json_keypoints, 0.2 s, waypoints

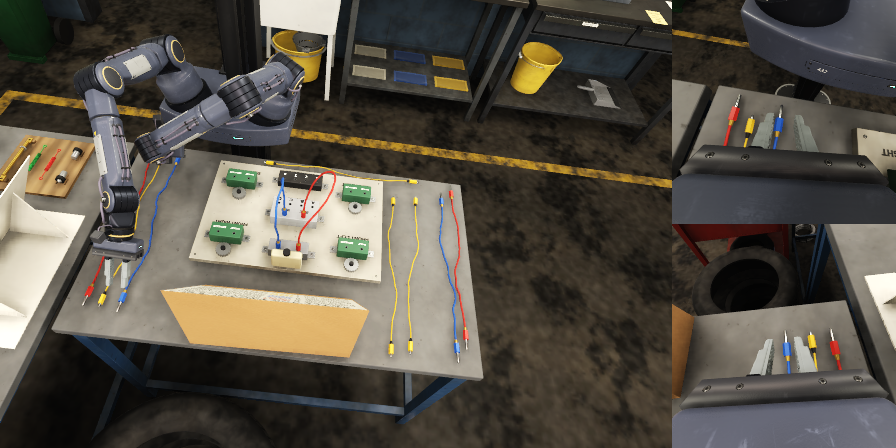R 786 -108 61, 69 1 -73, 1 -100 1, 28. L 288 -127 55, -68 -9 -73, -13 99 0, 28. Base. Camera 1223 424 1108, -57 2 -82, -12 99 10
{"right": {"points": [703.7, -108.3, 148.6, 785.8, -83.4, 61.2, 786.5, -131.8, 61.5]}, "left": {"points": [369.4, -116.1, 141.9, 284.6, -102.6, 54.6, 291.0, -150.6, 54.4]}, "base": [0.0, 0.0, 0.000]}

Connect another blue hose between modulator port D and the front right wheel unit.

{"right": {"points": [709.9, -112.3, 130.2, 793.7, -85.0, 45.1, 795.2, -133.4, 44.9]}, "left": {"points": [368.3, -122.7, 128.1, 281.3, -110.2, 42.7, 288.2, -158.7, 42.7]}}
